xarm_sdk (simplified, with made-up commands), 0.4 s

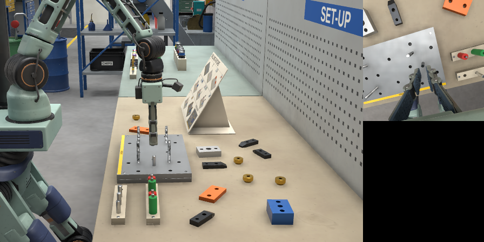R 421 -65 127, 2 1 -100, 1 -100 -1, 18. Base. Camera 417 -1542 630, 6 95 -29, 100 -6 1
arm.set_servo_cartesian([421.4, -65.1, 126.8, -179.6, -1.2, 0.5])
arm.set_gripper_position(111)
base.move(0.0, 0.0, 0.0)

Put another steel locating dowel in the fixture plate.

arm.set_servo_cartesian([396.2, -118.0, 140.8, -179.5, -0.9, 0.4])
arm.set_gripper_position(197)
